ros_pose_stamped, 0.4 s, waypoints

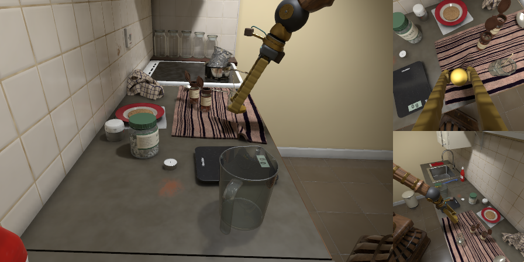R 755 253 106, 35 22 -91, 55 -84 0, 60. Camera 256 948 442, 62 -62 -47, -70 -72 3
pose: {position: {x: 0.7552, y: 0.2526, z: 0.1060}, orientation: {x: -0.937, y: -0.279, z: -0.202, w: 0.058}}
gripper: {position: 0.0603}

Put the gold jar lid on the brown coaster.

pose: {position: {x: 0.8794, y: 0.3437, z: 0.1265}, orientation: {x: -0.929, y: -0.300, z: -0.207, w: 0.067}}
gripper: {position: 0.0528}
